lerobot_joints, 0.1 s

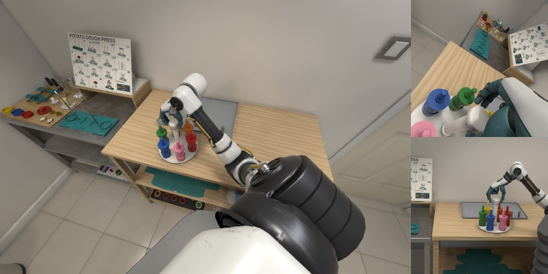R joints 21 26 119 37 -98 -3, 482 -287 173, 0 -1 -100, 94 35 0, 47, tips 15 16 124, 23 77 125, 6 78 126, -10 40 66, -21 39 59. Torso joints 400. Base. Head -44 50. Camera 52 -58 648, 45 -45 -77, -70 -72 1
{"j1.pos": 20.8, "j2.pos": 26.1, "j3.pos": 118.9, "j4.pos": 37.2, "j5.pos": -98.4, "j6.pos": -2.8, "grip.pos": 49, "thumb_x.pos": 14.6, "thumb_y.pos": 15.8, "thumb_z.pos": 124.1, "index_x.pos": 23.4, "index_y.pos": 77.3, "index_z.pos": 125.0, "middle_x.pos": 6.5, "middle_y.pos": 77.7, "middle_z.pos": 125.5, "ring_x.pos": -10.0, "ring_y.pos": 40.3, "ring_z.pos": 65.7, "little_x.pos": -21.1, "little_y.pos": 38.9, "little_z.pos": 58.8, "t1.pos": 399.8, "forward.pos": 0.0, "left.pos": 0.0, "turn_left.pos": 0.0, "pan.pos": -44.2, "tilt.pos": 49.7}

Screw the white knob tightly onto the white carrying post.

{"j1.pos": 25.3, "j2.pos": 33.1, "j3.pos": 111.2, "j4.pos": 60.4, "j5.pos": -98.9, "j6.pos": -24.1, "grip.pos": 48, "thumb_x.pos": 14.6, "thumb_y.pos": 15.8, "thumb_z.pos": 124.1, "index_x.pos": 23.4, "index_y.pos": 77.3, "index_z.pos": 125.0, "middle_x.pos": 6.5, "middle_y.pos": 77.8, "middle_z.pos": 125.5, "ring_x.pos": -10.0, "ring_y.pos": 40.2, "ring_z.pos": 65.9, "little_x.pos": -20.7, "little_y.pos": 39.0, "little_z.pos": 58.8, "t1.pos": 399.8, "forward.pos": 0.0, "left.pos": 0.0, "turn_left.pos": 0.0, "pan.pos": -44.1, "tilt.pos": 49.7}
